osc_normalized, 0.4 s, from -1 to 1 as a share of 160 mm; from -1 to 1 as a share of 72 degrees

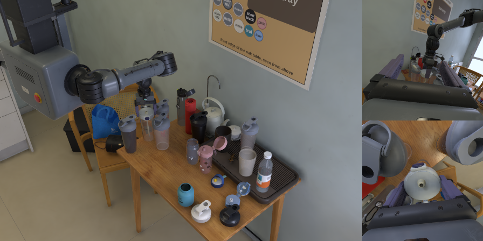R 453 -85 187, 0 0 -100, -76 65 0, 84. L 311 147 354, 70 -69 17, -70 -71 0, 94. Base. Camera -643 -1297 1410, 59 52 -62, 65 -76 -2

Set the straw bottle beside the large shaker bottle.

[-0.002, 0.000, -0.014, 0.000, 0.000, 0.000, -1.00, 0.000, 0.000, 0.000, 0.000, 0.000, 0.000, -1.00, 0.000, 0.000, 0.000]
